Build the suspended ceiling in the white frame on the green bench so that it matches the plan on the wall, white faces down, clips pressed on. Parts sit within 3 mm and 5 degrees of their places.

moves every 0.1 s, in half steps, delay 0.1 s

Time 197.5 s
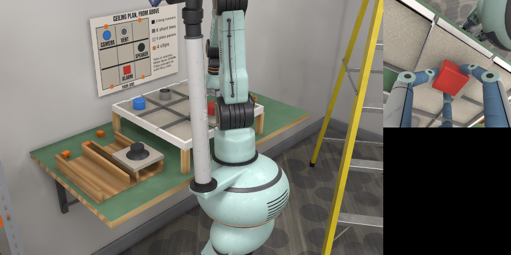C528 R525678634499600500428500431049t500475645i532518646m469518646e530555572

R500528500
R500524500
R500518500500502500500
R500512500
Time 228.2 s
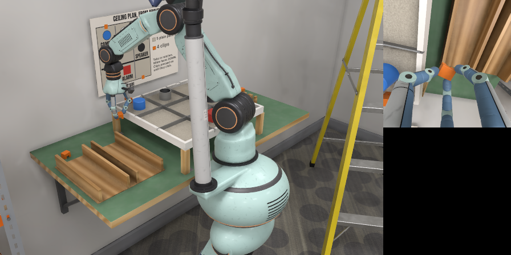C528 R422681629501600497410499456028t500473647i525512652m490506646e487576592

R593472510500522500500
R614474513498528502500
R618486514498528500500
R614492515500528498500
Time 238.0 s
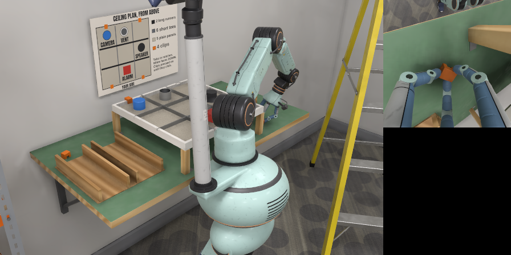C528 R587716685456589491410456505022t500479644i523509650m490506646e576606634

Rt499524487i450478460m538481463
Rt499524488m536481465
Rt499518492i460481474m529485476
Rt500506498i484493495m511494494
R498502500t500499500i501500500m499500500
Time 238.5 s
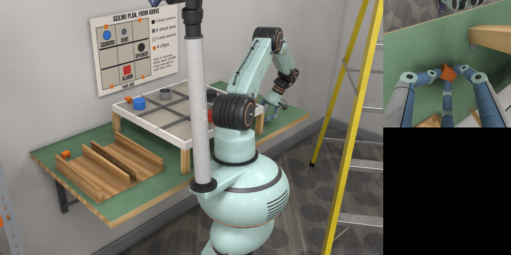C528 R587716685456589491410456505022t500479644i523510650m490507646e576606634

R498500500t500497500i502501499m497501500
R498494500t500495500i503502499m496502500
R500476500t500482502i512509496m480511500
R500460500500500498500i509509496m480511500
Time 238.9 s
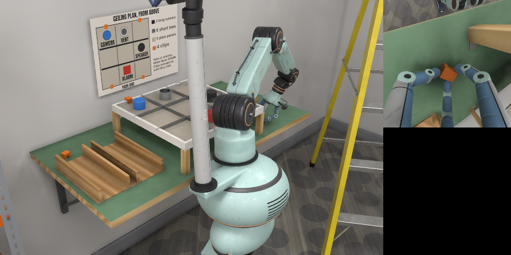C528 R587714685456589491410456505037t500471645i528513650m483510646e575605634

R500454500499504492500t500492502i504505497m486508500
R500456500498508486500t500502501i499501499m495503500
R500468498498512476500i497499500
R500478500496516466500t500502500
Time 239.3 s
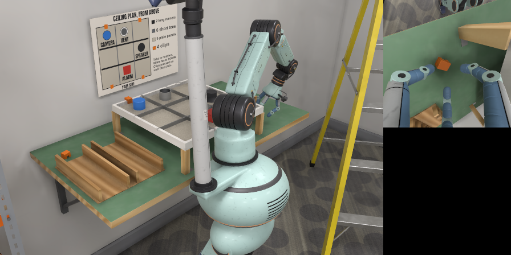C528 R587706685463593492407464510056t500464647i533518647m469518646e572599631

R498486500497518462500
R498494498498518464500
R497502496498516468500
R495510495501512473500
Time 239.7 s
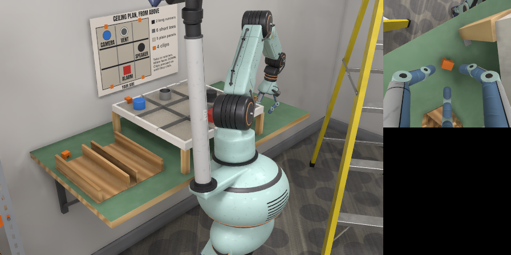C528 R587704684490599495403492524054t500465646i531517647m469518646e561588628

R495520495501508482500
R495524495500506490500
R497518496499502496500
hold
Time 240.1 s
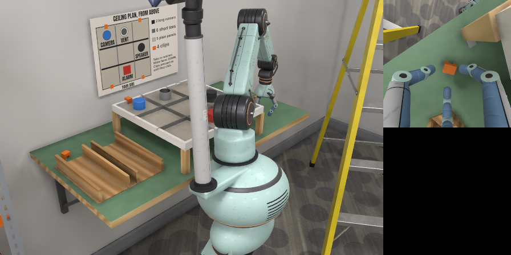C528 R587708683499600495404500529054t500465646i531517647m469518646e558588628

hold
hold
hold
R505494503500514500500
R507486505500532500500
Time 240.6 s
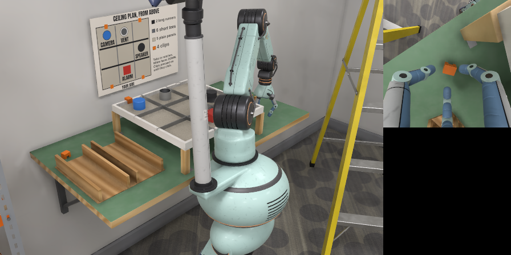C528 R587708683499600495405500530054t500465646i531517647m469518646e558588628

R509478507500546498500
R509474507498558498500
R507474505498564498500
R505480503500566498500
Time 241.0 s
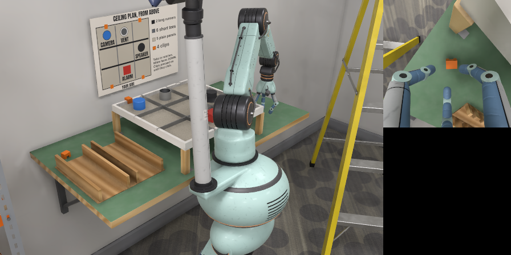C528 R589703685498600495426502568054t500465646i531517647m469518646e559587627

R502484502500568498500
R502488502500570498500
R502490502499570496500
R502492502499570496500
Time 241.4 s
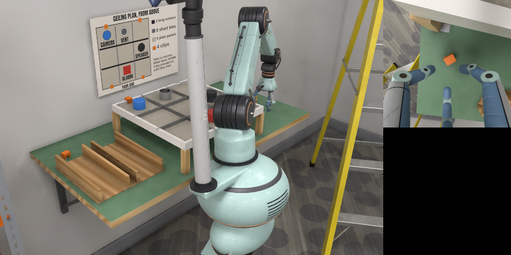C528 R589700685497600497464502593054t500465646i531517647m469518646e559585626

R502494502500568498500
R502496500500568498500
R502496500498570498500
R502498502498570498500
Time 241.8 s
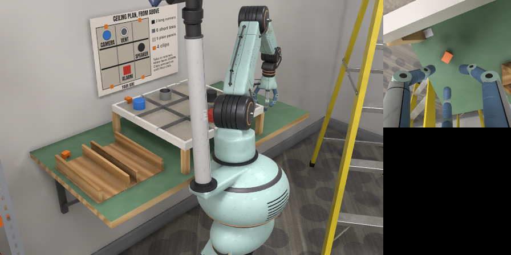C528 R590699686497600497522503598054t500465646i531517647m469518646e559585625

R502498502500568498500
R500498500500568498500
R498500498500568498500
R498504498499570496500
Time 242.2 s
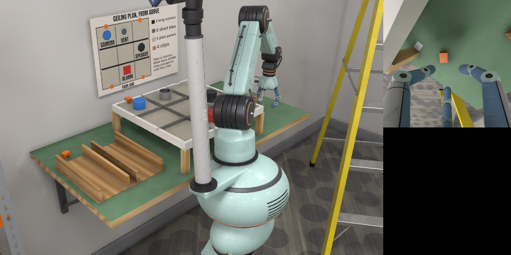C528 R590698686497600498563503578054t500465646i531517647m469518646e559584625

R495506497499570496500
R493508493500570498500
R492512491502566498500
R490518492502564498500
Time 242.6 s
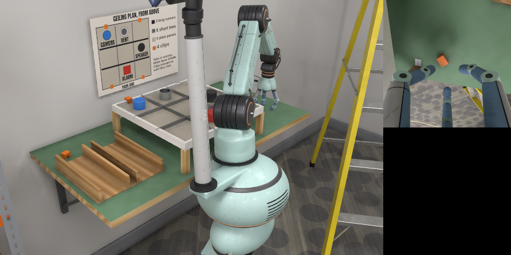C528 R588700684498600500595502530054t500465646i531517647m469518646e558584624

R490522492502556498500
R491526493500546498500
R493530497500530498500
R495532497500514498500
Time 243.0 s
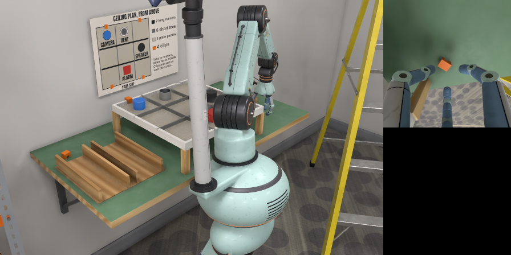C528 R587705683500600500600500498054t500465646i531517647m469518646e558584625

R500522498500504500500
hold
R500500500
hold
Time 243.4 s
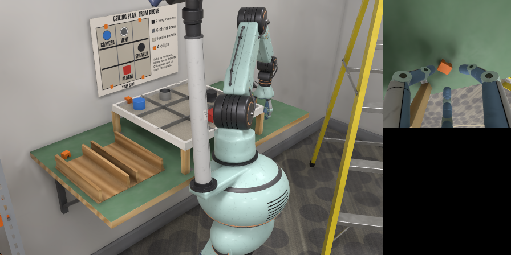C528 R586709683500600500600500494054t500465646i531517647m469518646e558586627

hold
hold
R500510500502502500500
R500520500
R500526500
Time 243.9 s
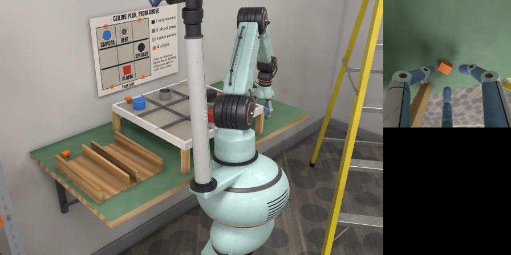C528 R586710683500600501600500494054t500465646i531517647m469518646e558587627

R500528500
R498524500
R498518500
hold
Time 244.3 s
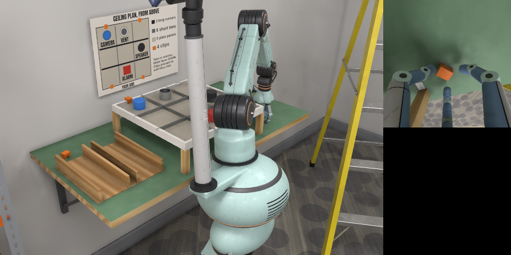C528 R586716683500600501600500493054t500465646i531517647m469518646e559590630

hold
hold
hold
Rt500508500i491495502m508495502
Ri488493500m511493501
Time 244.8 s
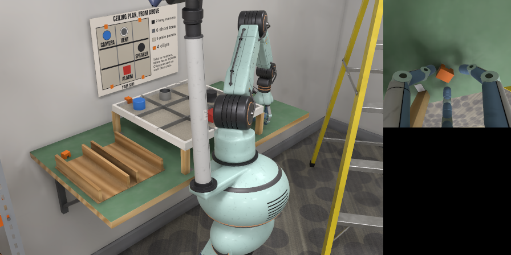C528 R586716683500600501600500493054t500465646i530517647m469518646e559590630

Ri487493498m512493499
Ri485492496m514492497
Rt500501500i486492496m514492496
Ri487493496m514492496
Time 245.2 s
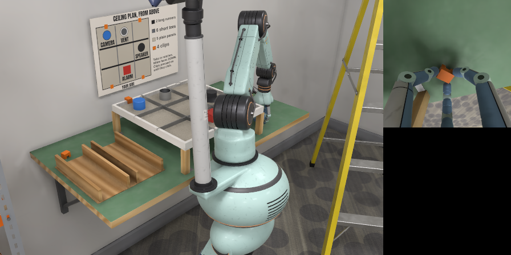C528 R586716683500600501600500493030t500473647i518510646m481511647e559590630

Rt500502500i485494495m515493495
Rt500505499m515495494
Rt500507498i485496494m514496494
Rt500509498
Rt500511497
hold
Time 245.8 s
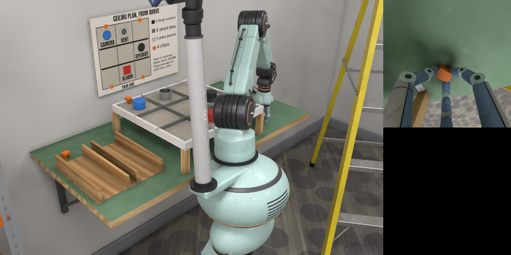C528 R586716683500600501600500494027t500473647i517507648m482508648e559590630

R502498500
R502476500500502500500
R500448498500504500500
R498420488500514498500
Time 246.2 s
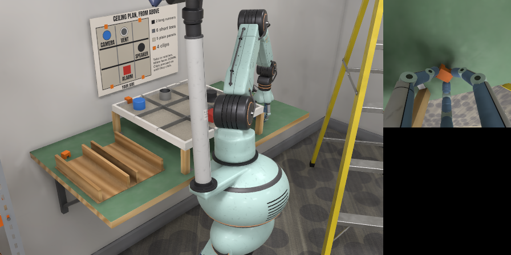C528 R586710683500600501600500492027t500474647i516508648m482509648e558586627

R498404476500524498500
R496394466500532500500
R493394459500538500500
R485404450498540500500
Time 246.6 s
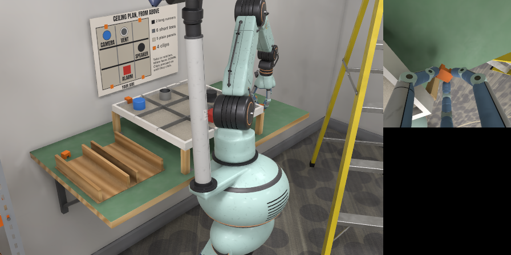C528 R586691677501600502596500473027t500474647i516508648m482509648e554576617

R476418441498540500500
R461440430498538500500
R452458421498536500500
R466478447496522501500
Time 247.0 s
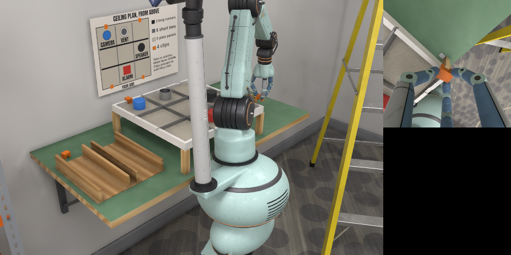C528 R578674661502600502583500444027t500474647i516508648m482509648e544562596

R489492482496508501500
R500502500
hold
R495500493500502500500
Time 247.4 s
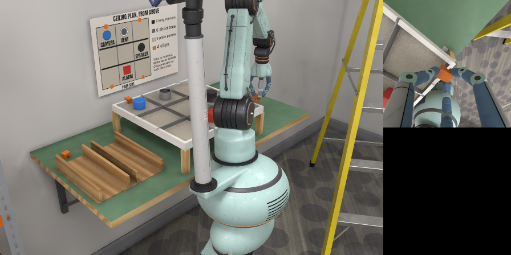C528 R577673659501600500581499441027t500474647i516508648m482509648e543561594

R473498464500514500500
R454498435498524498500
R452508433498524498500
R463522450498520500500
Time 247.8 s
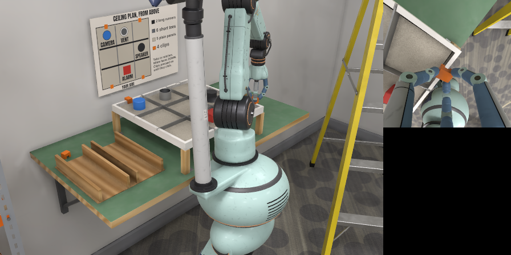C528 R569674648502600500572498431027t500474647i516508648m482509648e538558586

R481530473
R494532491498504500500
R498522498
hold
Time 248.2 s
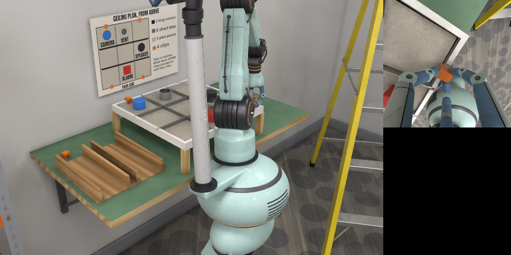C528 R566680644502600499568498427027t500474647i516508648m482509648e538558587

hold
hold
hold
R502504500502498500500
R504508499502494500500
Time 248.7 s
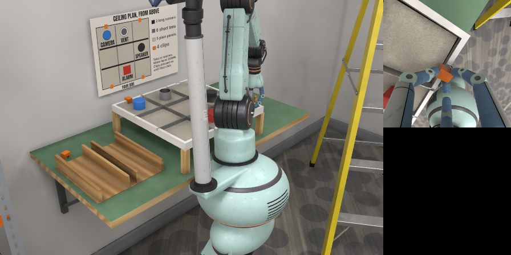C528 R567680644502600499568498427027t500474647i516508648m482509648e538558587

R504510499
R502512500
R500514500
R500512500
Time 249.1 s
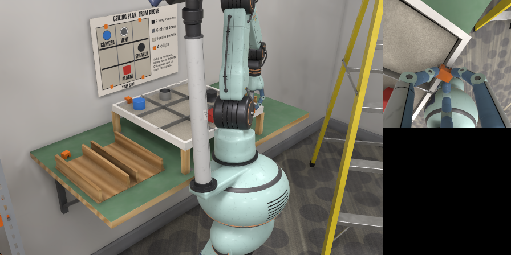C528 R567682644502600500570498429027t500474647i516508648m482509648e539559588

R500510500
R500510500
hold
hold
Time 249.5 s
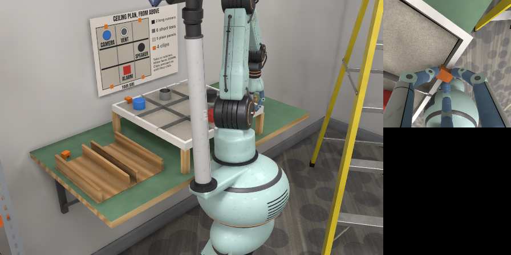C528 R567684644502600500570498429027t500474647i516509648m482509648e540559590

hold
R502506500
R500506498
R497506496t500499500
R498506498t500499499
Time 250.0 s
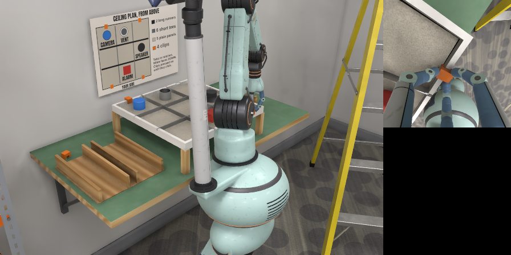C528 R567684644502600500570498429027t500473647i517508648m482509648e539559590

R500506500
R500504500t500501498
R498502500t500503498i485496494
Rt500506498
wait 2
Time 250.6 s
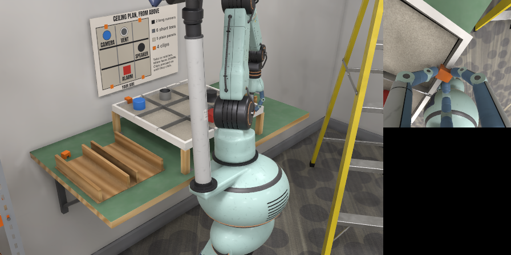C528 R567684644502600500570498429028t500472646i517507647m482508648e539559590

Rt500509497i483492491m518492491
Rt500521490i469484478m531484478
Rt500530483i460479464m541479465
Rt500530484i460480465
Rt500528485i460480466m540480467
hold
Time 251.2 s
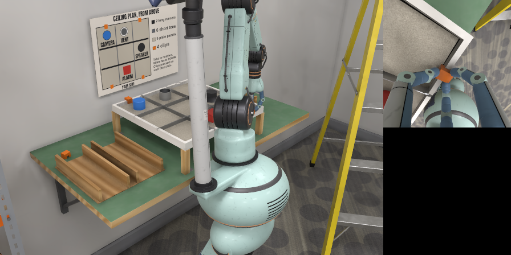C528 R567685644502600500570498429025t500475645i516507646m483507647e540559590

R500502500
R500504500
R500506500
R500512500
R500516500
R500522500
R498524500
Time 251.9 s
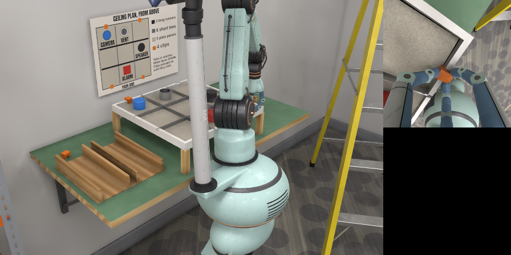C528 R567685644502600500570498429024t500475644i516507646m483507646e540560591

R500524498
R500518498
R500508498
R500502498
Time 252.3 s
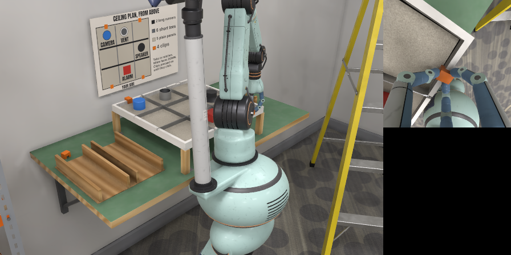C528 R567685644502600500570498429023t500476644i516507646m483506646e540560591

R500496498
R500492498
R500490498
R500488498
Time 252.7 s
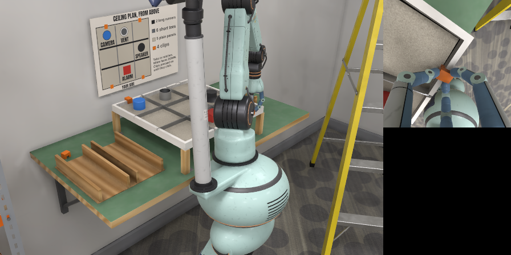C528 R567685644502600499570498429024t500475644i516506647m483506647e540560590

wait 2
R500494498t500515494i477489487m523489487
R500498498t500500499i499500500m501500500
Rt500498500i502501500m498501500
R500496498t500497500i503502500m497502500
R500496500t500490501i512509499m487509499
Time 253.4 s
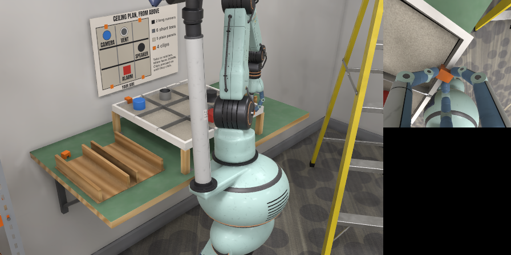C528 R567685644502600499570498429029t500472645i519507647m481507647e539559590

R500492500t500486501i515512498m487510499
R500474500t500491501i511509499m491508499
R498456498t500500501i504504500m497504500
R483452495500496500500t500505501i499501501
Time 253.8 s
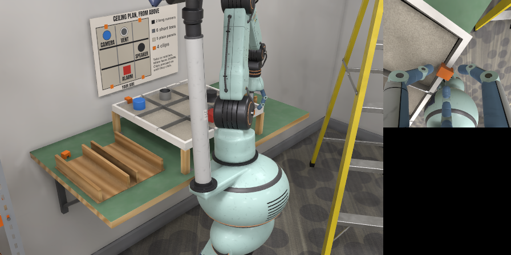C528 R567682644502600500570498429057t500460646i531517646m470516646e539559588

R461460495500490500500
R431472490498482500500
R408484486498476500500
R393494482498470502500
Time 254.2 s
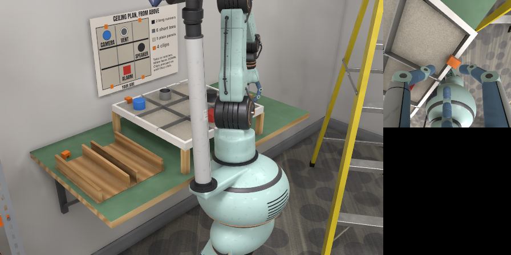C528 R559673643503600500575498434054t500465647i531518647m469517647e534556579

R387500481498468502500
R385504482498470502500
R385504482498470502500
R385506482499468504500
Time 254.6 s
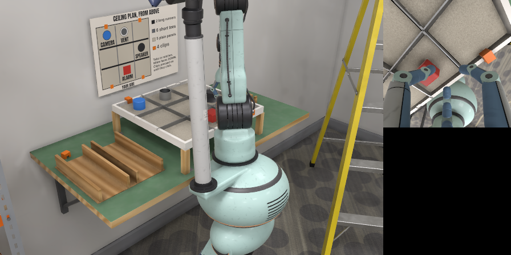C528 R531673638503600499589497455054t500465647i530518647m469517647e530555570

R385508482499468504500
R385508484499468504500
R383508484499468504500
R383508482497470505500
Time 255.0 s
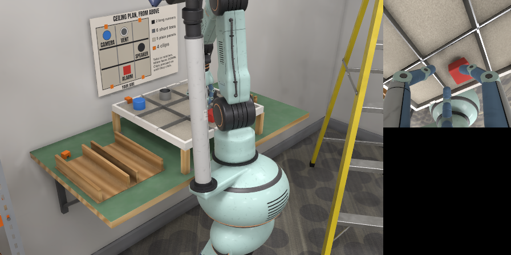C528 R509674634503600499597497475054t500465647i530518647m469517647e529555571

R383508482497470505500
R383508482499468504500
R383508482501470504500
R383510480498470502500
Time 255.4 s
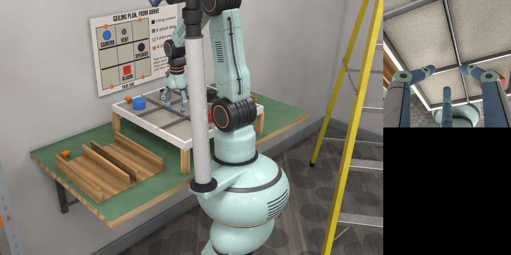C528 R481675629502600499600498501054t500465647i530518647m469517647e520558578

R383510480498470502500
R383512482499472504500
R381512482501470504500
R383516482500470502500
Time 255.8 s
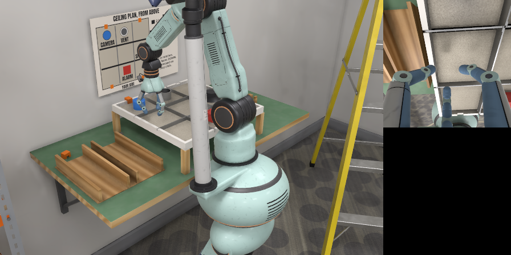C528 R456677624502600499597498523054t500465647i530518647m469517647e507562584

R383520482498472502500
R385526484499472504500
R388532485501472504500
R388534485500472502500
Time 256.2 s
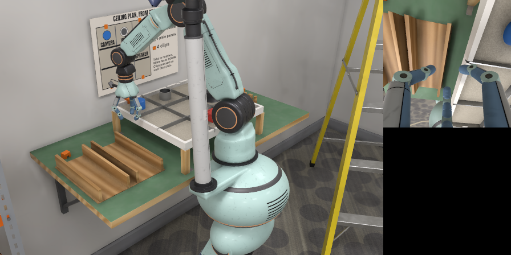C528 R431682620502600499590499544054t500465647i530518647m469517647e491571587

R384538486500472502500
R386540485500472502500
R390540487500472502500
R390540487501474504500
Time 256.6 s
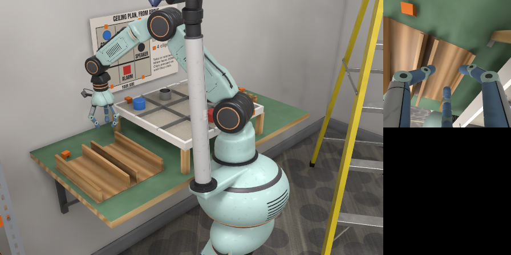C528 R409688616502600500580499560054t500465647i530518647m469517647e477582588

R388544485501474504500
R390546485503474504500
R396548486503474504500
R413548489500478502500
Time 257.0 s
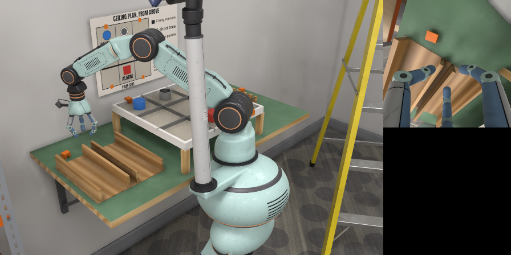C528 R383698612501600501565499576054t500465647i530518647m469517647e458606587

R432548492500482502500
R459544497
R482536499500496502500
R494522501
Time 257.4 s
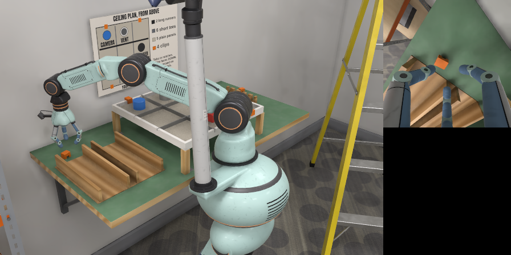C528 R371707610501600501557499582054t500465647i530518647m469517647e451623587

hold
R500502500500500502500
hold
hold
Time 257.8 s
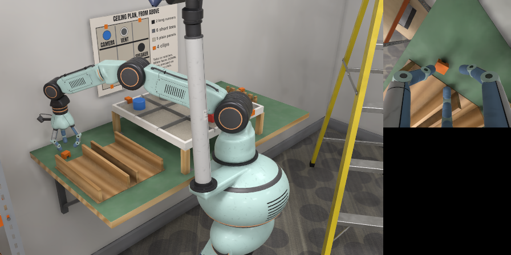C528 R370709611500600501556499583054t500465647i530518647m469517647e451623587

hold
R497498492
R495500485
R498508488
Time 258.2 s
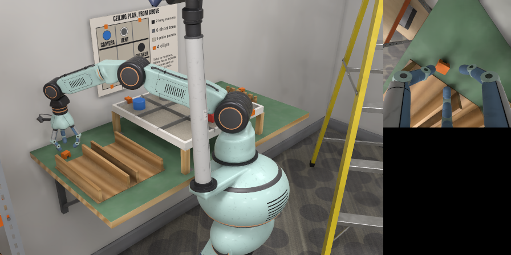C528 R370709609500600501556499583054t500465647i530518647m469517647e451623586

R499518496
R500528500
R500530500
R500524500
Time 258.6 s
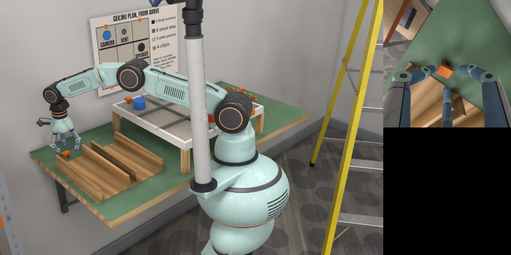C528 R370714608500600501557499583054t500465647i530518647m469517647e450625586

R500516502
R500508502
hold
hold
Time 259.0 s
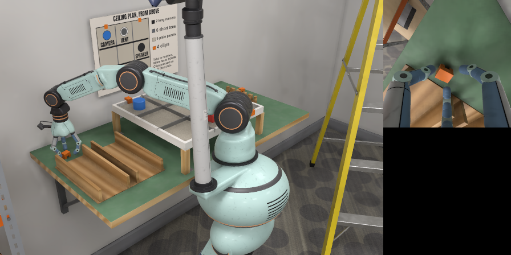C528 R370716609500600501557499582054t500465647i530518647m469517647e450626586

Rt500508500i491494500m509495500
Ri490494502m509495502
Ri488493499m512493500
Ri486492497m513493498
Ri485491495m515492496
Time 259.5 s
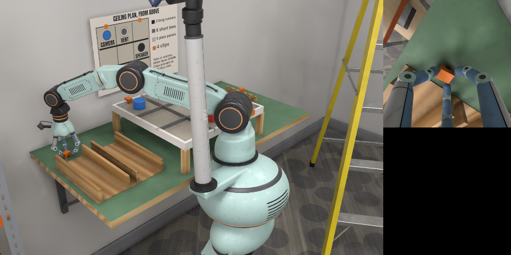C528 R370716608500600501556499583032t500473647i519511647m480511648e450626586

Ri485492495m515492495
Rt500502499i483493493m517493493
Rt500504499
Rt500507498m516496493
